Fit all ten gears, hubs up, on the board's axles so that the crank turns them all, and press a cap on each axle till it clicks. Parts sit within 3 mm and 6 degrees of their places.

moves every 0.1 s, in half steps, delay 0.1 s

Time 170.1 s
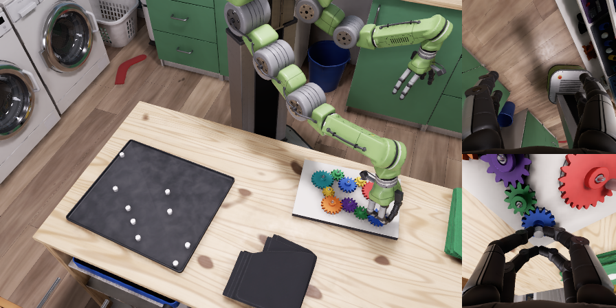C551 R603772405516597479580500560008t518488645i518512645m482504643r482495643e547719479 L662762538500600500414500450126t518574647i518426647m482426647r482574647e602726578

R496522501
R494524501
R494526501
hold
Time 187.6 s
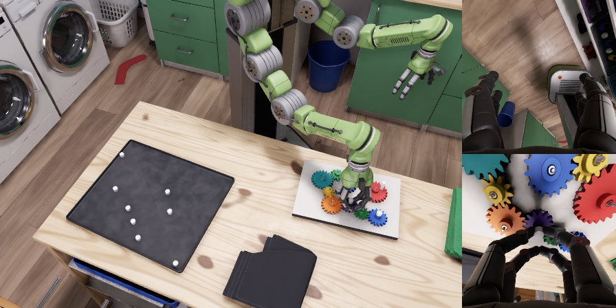C551 R581772417502597474600499506008t518489645i518512644m482504643r482495643e537736492 L662762538500600500414500450126t518574647i518426647m482426647r482574647e602726578

R496516501r500532477
R496518501
R496520501
R496522501
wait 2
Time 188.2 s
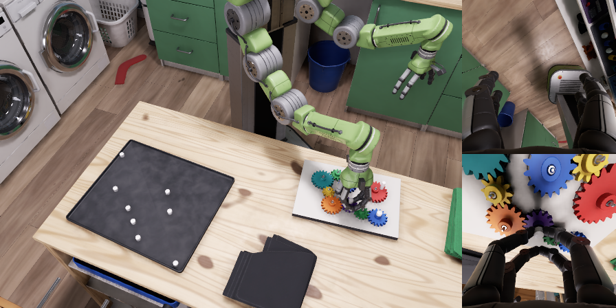C551 R581772417502597474600499506008t518489645i518512644m482504643r482495643e537736492 L662762538500600500414500450126t518574647i518426647m482426647r482574647e602726578

R496510501t500524486i500465480m500472481r500528482
R496500501t500518491i500474487m500480488r500520488
R496498501t500506498i500490497m500493497r500507497
Rt500499500i500499500m500500501r500500501
Rt500499500i500500499m500501500r500499500
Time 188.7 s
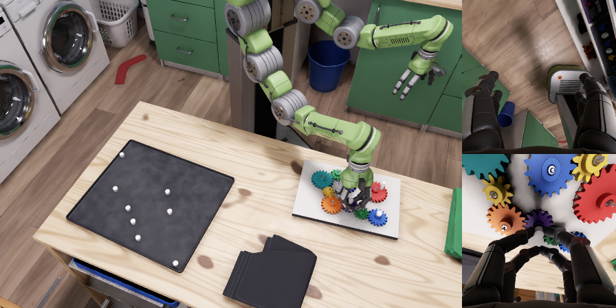C551 R581772417502597475600500506009t518488645i518513645m482505643r482494643e537736492 L662762538500600500414500450126t518574647i518426647m482426647r482574647e602726578

Rt500498499i500501499m500501499r500499499
Rt500498500i500501499m500501499r500499499
R498500500t500497500i500501500m500502500r500498500
Rt500499500i500501500m500502500r500498500
